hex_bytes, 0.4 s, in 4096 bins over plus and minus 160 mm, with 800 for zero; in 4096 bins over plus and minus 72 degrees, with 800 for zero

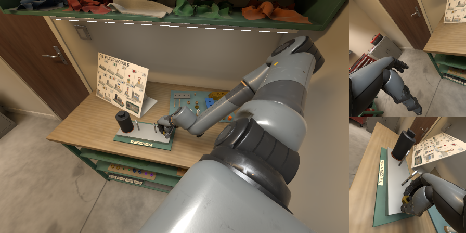R -50 573 402, 0 100 0, -70 0 71, 22, tips 15 26 124, 25 64 125, 6 64 125, -13 40 67. L -548 369 48, 0 100 0, 74 0 -67, 96, tips 17 13 122, 29 -106 123, 6 -107 125, -18 -107 121. Base. Head -48 48. Camera 624, 0 74 67, 100 0 0

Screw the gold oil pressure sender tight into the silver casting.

7F68148097FB7FCCB8FCF83097D74D7F37467B880072F7A08008017C57FC801801800800800000800800800800800800800800800800800800800800800800800
